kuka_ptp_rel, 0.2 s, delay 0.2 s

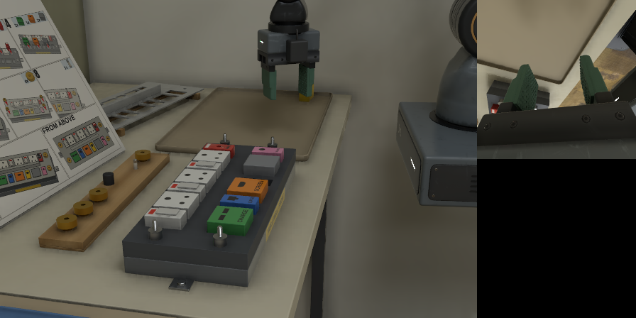R joints 2 9 132 1 39 62, 385 -13 97, 0 1 -100, -91 -42 0, 56. Torso joints 475. Base. Camera 345 1098 381, 11 -93 -35, -99 -11 -1

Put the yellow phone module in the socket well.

PTP_REL {A1 7.99, A2 1.24, A3 -1.90, A4 -0.72, A5 0.94, A6 -18.22}
